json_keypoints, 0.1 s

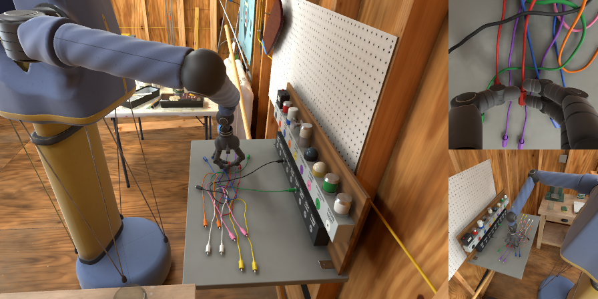R 617 117 20, 6 8 -100, -96 -25 -8, 5, tips 0 -16 159, 15 8 161, -15 14 161. Base. Camera 874 -969 837, -21 81 -54, 97 26 1
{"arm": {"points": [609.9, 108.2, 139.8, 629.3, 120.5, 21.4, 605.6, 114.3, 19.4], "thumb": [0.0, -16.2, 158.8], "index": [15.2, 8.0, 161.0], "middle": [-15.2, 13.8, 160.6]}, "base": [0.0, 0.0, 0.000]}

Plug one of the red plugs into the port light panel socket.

{"arm": {"points": [624.7, 117.9, 178.1, 637.1, 128.0, 58.7, 617.4, 124.4, 58.1], "thumb": [0.0, -7.3, 153.8], "index": [15.2, 0.8, 156.7], "middle": [-15.2, 6.8, 156.6]}, "base": [0.0, -0.1, 0.000]}
